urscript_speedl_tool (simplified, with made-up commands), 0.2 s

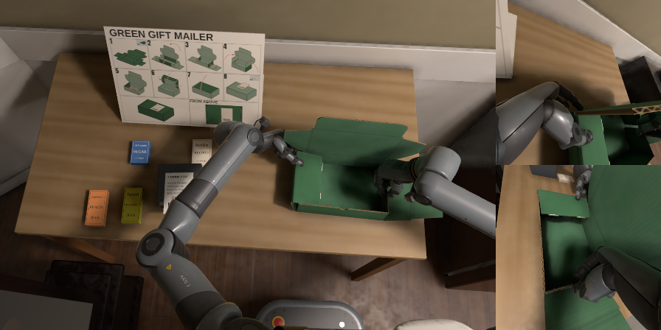R 357 1157 344, 9 94 -32, -65 30 69, 0, tips 14 41 123, 24 51 123, 6 45 64, -13 41 53. L 126 1148 448, 78 36 -51, -22 -60 -77, 26, tips 20 -15 124, 26 -72 125, 6 -44 66, -13 -42 59. Base. Camera 1213, -1 94 35, 100 2 0

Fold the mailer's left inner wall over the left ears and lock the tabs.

right: speedl(in_tool([0.000, 0.000, 0.000, 0.00, 0.00, 0.00]), a=5)
right: rq_move(255)
right: set_thumb([0.000, 0.000, 0.000])
right: set_index([0.000, 0.000, 0.000])
right: set_middle([0.000, 0.000, 0.000])
right: set_ring([0.000, 0.000, 0.000])
left: speedl(in_tool([0.024, 0.018, -0.036, 0.00, 0.00, 0.00]), a=5)
left: rq_move(188)
left: set_thumb([0.023, 0.014, 0.001])
left: set_index([0.000, -0.005, -0.002])
left: set_middle([0.000, -0.001, -0.009])
left: set_ring([0.001, 0.002, -0.006])
set_base([0.000, 0.000, 0.00])
